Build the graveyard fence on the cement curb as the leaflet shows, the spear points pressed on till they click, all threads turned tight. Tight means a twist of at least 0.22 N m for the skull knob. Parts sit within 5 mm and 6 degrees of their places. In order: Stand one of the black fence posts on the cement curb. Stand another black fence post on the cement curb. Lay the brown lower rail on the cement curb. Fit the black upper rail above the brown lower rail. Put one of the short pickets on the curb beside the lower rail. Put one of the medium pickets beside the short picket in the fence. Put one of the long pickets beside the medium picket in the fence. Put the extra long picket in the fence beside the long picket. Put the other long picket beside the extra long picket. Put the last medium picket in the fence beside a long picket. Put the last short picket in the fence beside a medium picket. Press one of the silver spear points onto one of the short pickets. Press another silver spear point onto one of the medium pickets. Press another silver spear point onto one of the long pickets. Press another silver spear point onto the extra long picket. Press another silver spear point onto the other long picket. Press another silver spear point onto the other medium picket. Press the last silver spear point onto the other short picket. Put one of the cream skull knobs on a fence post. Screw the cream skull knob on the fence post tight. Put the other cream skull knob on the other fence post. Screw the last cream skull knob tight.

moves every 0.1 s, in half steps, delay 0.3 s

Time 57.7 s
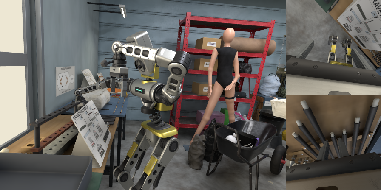C510 R383625637534594502496500600027e430548649 L472540465500600500445500584110e538498441

R508524500
R506512500
R502504500
hold
hold
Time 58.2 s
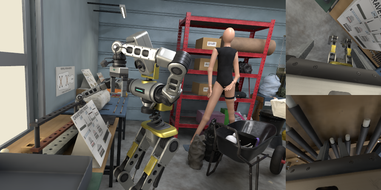C510 R386635637534594502496500600027e430549648 L472540465500600500445500584110e538498441

R500498500500500500473
hold
R500500500
hold
R500496500
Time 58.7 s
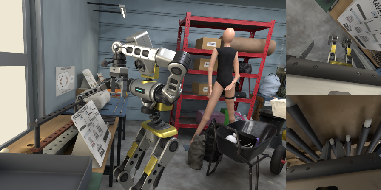C510 R387635637534594502496500600015e430549648 L472540465500600500445500584110e538498441

R500476500
R498450498498500500500
R491428489494496506500
R481412481491492511500
R480404473489488513500
R480404467487488515500
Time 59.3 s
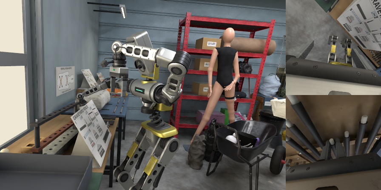C510 R387630636534594501496500600015e432548650 L472540465500600500445500584110e538498441

R480404463487488517500
R481402457487486519500
R481402455485486519500
R483404451483486519500
R485406449483484521500
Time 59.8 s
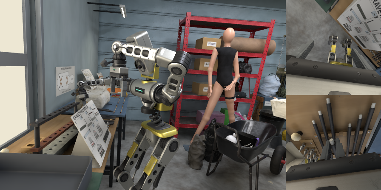C510 R381604629520598494485510598015e438544655 L472540465500600500445500584110e538498441

R485406445485484521500
R488406441483484523500
R490408439483482523500
R492408439481482523500
R492410437480482525500
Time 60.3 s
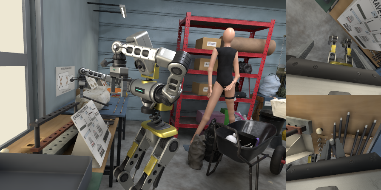C510 R377577615502598480468519593015e438542655 L472540465500600500445500584110e538498441

R496412438480482525500
R498414436480482525500
R498416436480482525500
R500418434480482525500e483486481
R502422434480482527500e485484485
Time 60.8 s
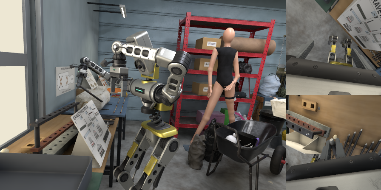C510 R375552598485591462448525581015e434541652 L472540465500600500445500584110e538498441

R502424434480482527500e483486483
R504428434480482525500e481488481
R504430432480482525500e483486481
R506432430480482527500
R506434430480482527500
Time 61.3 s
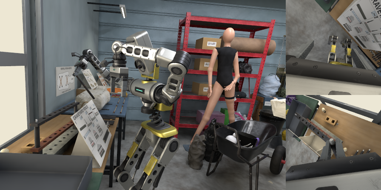C510 R375529580472577443429523566015e428537646 L472540465500600500445500584110e538498441

R506436426480480525500
R507438422480480525500
R505440416480482525500
R503442412480484525500
R502448406483486523500
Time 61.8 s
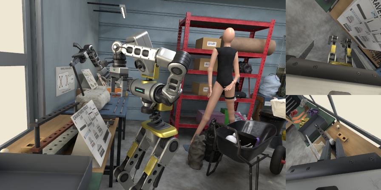C510 R377511560468557425414515548015e423533640 L472540465500600500445500584110e538498441

R498454402485488517500
R492460399491492511500
R486466399496496506500
R486470397
R484476397
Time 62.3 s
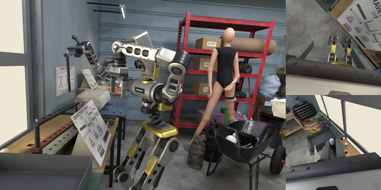C510 R378496535470537412406502533015e415529626 L472540465500600500445500584110e538498441

R486480397e493466413
R486486395e501466416
R488492395
R492500395
R494508395
